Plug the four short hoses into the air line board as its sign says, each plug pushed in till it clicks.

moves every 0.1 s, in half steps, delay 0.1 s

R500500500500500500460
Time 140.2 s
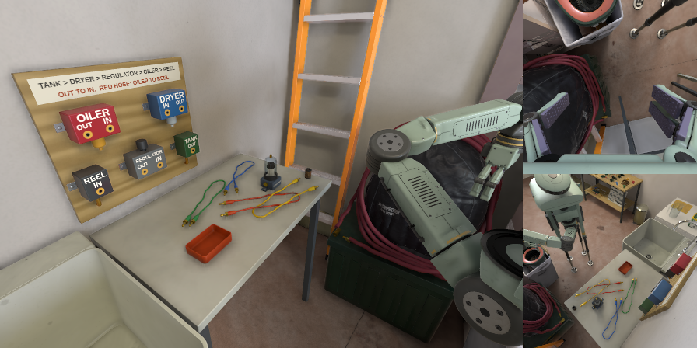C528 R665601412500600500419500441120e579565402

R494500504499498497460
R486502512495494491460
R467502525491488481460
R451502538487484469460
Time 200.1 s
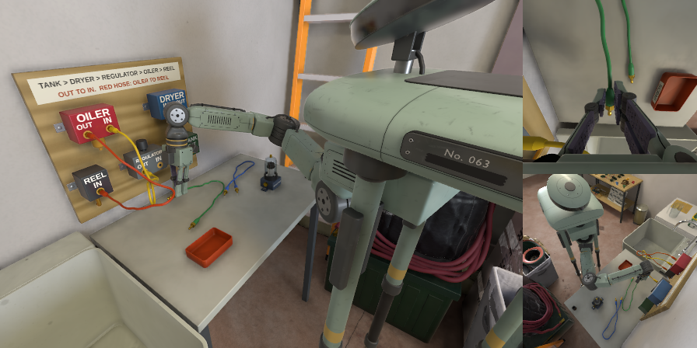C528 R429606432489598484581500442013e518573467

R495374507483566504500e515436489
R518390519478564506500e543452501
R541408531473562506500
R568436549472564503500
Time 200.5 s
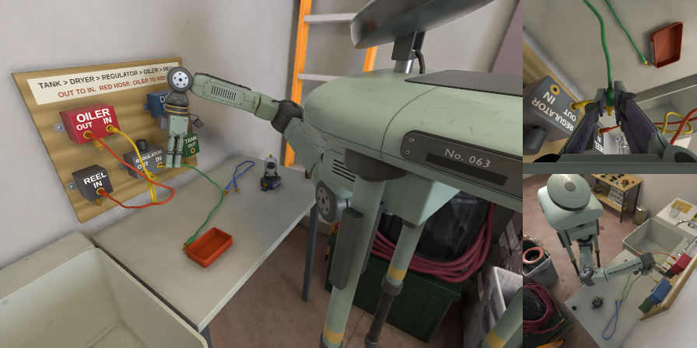C528 R429581434478595480547492412013e521560465

R584466562475562498500e606502521
R590498575481564490500e613504516
R588522585487564486500e605504508
R569548588491564481500e582506502
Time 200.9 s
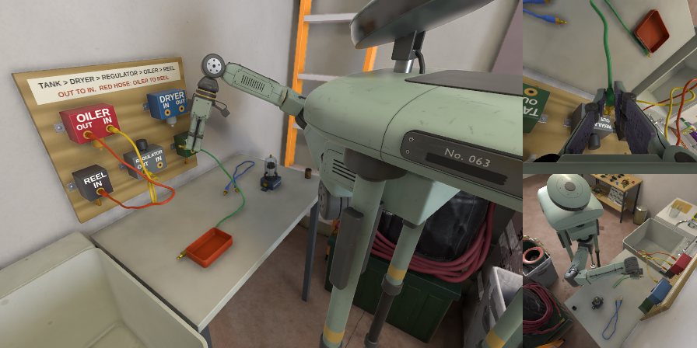C528 R446576447470592477504477403013e543560470

R546564591493564480500e556506500
R512572590495560481500e517504501
R479568580496552485500e488504502
R458556569496542490500e464504502
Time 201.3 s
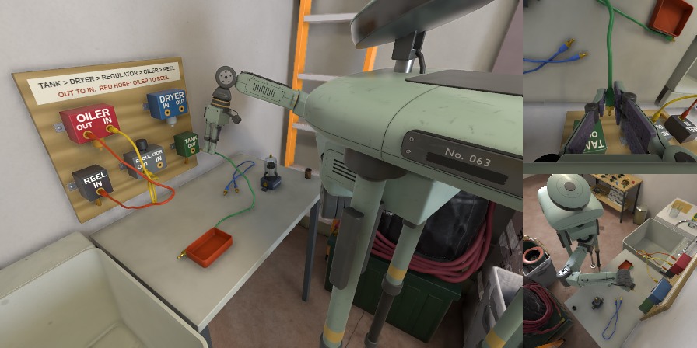C528 R453588465473595484460474412013e555561470

R450538555495528496500e455506503
R459518535498512499500
R472506521
R483500508502500501500
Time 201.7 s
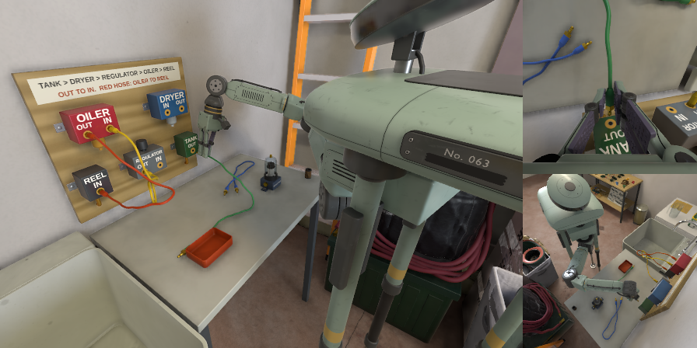C528 R445595475474596486444473421013e547562470

hold
hold
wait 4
R499498502
R497492503501500498500
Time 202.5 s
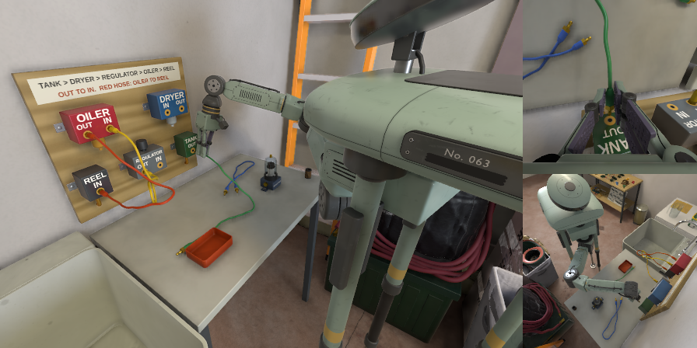C528 R443595476474596486444474421013e545562470

R491492505
R486496507
R484500513
R484502513
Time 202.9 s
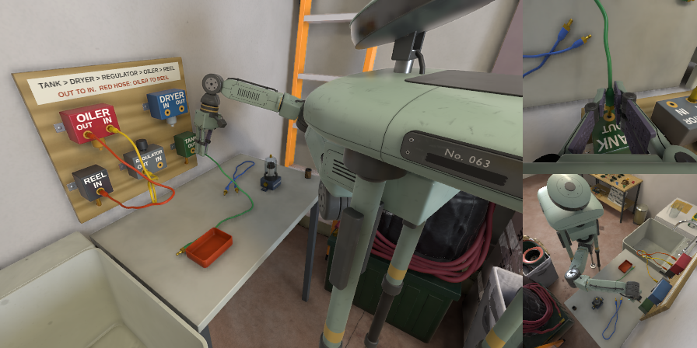C528 R442594477475596487444474421013e542562470

R481502514
R481500514503502503500
R478502515504502506500
R478502515504502506500
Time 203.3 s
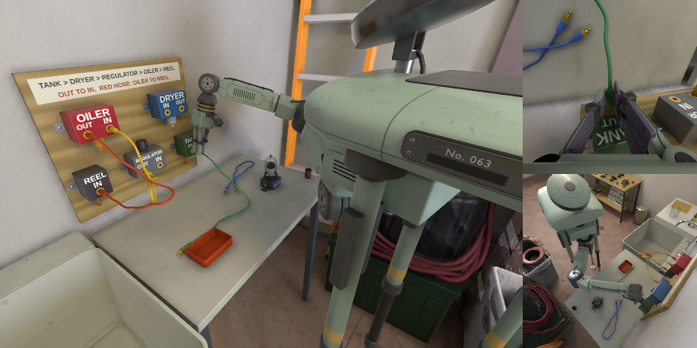C528 R439594479475596487444475421013e539562470

R478502515504502506500
hold
R485502511
hold
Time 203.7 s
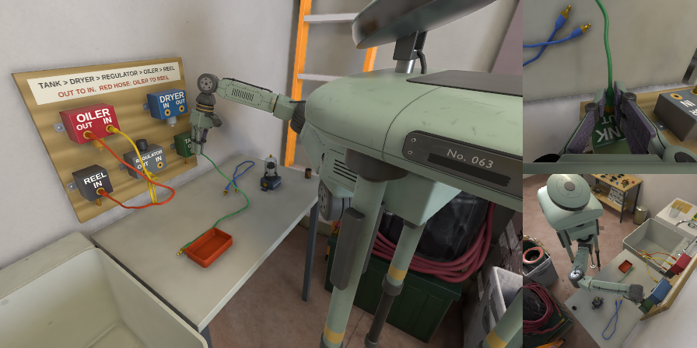C528 R438594480475596487444475421013e537563470

hold
R493500506501502503500
R500498500500500500500
R502498501498500499500
R500498500500500500513
R500500500
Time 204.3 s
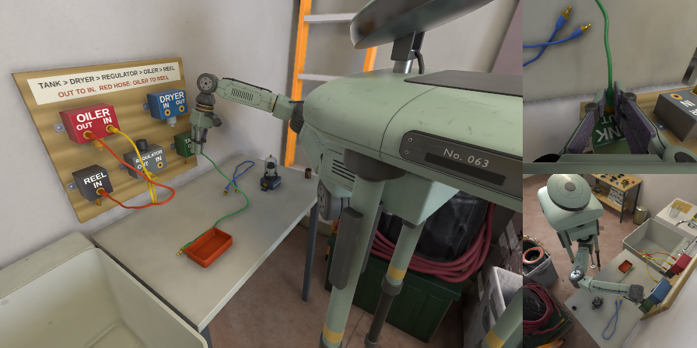C528 R438594480475596486444474421013e537562470

hold
hold
hold
hold
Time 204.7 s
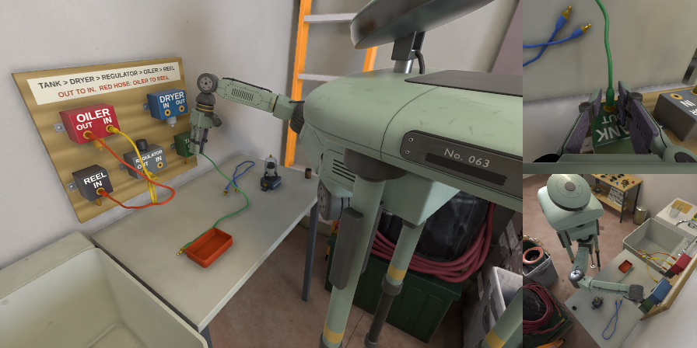C528 R438594480475596487444475421027e537562470

R501498498
R503494499
R510486498
R524478495500496500500
R540470489504488500500e536482498
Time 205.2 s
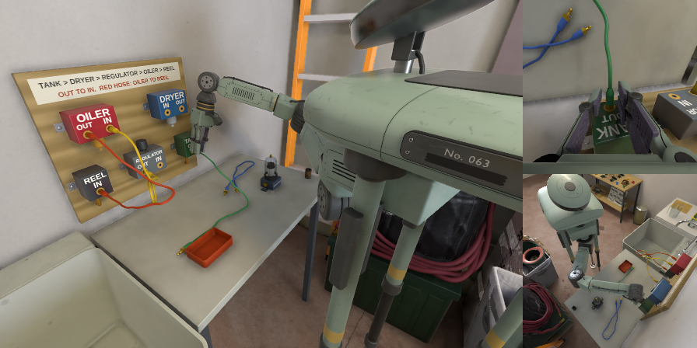C528 R439592480475596487445475421026e538562470

R555468484508474501500e548482499
R566470478512458503500e559490499
R572484479515440504500
R571496480517428505500
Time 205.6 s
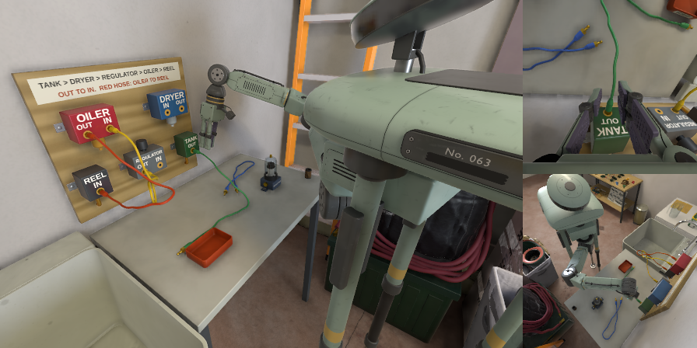C528 R451586476476596488464480409027e547559470

R567510485515422504500e550530506
R562522492516418503500e543534505
R555538499514416502500e541518500
R540550504513418501500e530516500
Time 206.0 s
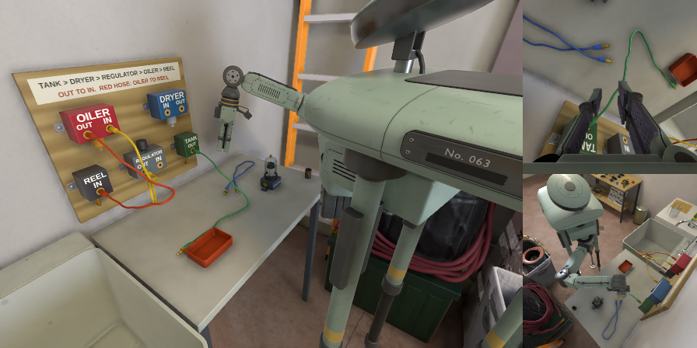C528 R464589474479597488519492402027e558565471

R527560509513416499500e511528505
R510564513513416499500e498524506
R496568515512416497500e485512504
R487568516512416497500e471516507
